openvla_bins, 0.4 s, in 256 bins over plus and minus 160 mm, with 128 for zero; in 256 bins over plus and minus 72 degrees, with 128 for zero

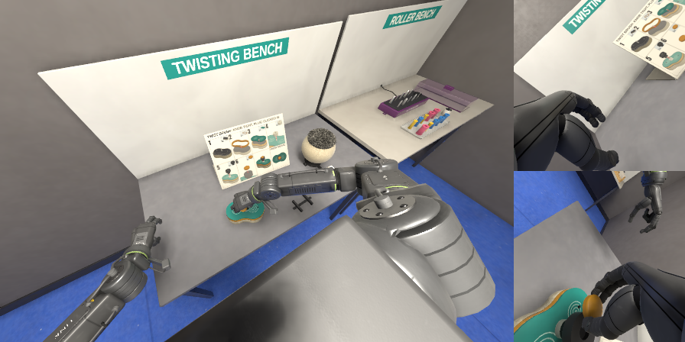R -59 149 700, -9 35 93, -94 27 -19, 26, tips 13 18 104, 20 58 106, 6 57 105, -8 35 47, -18 34 43. L -344 208 596, -17 24 96, 16 96 -21, 41, tips 12 -12 104, 20 -66 106, 5 -67 105, -8 -34 55, -18 -33 50. Base. Head -31 52. Camera 790, 0 -61 -79

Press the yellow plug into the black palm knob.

130 122 153 128 128 128 38 128 128 128 128 128 128 128 128 128 128 128 128 128 128 128 128 128 128 128 128 128 131 128 128 128 128 128 128 128 128 128 128 128 128 128 128 128 128 128 128 128 128
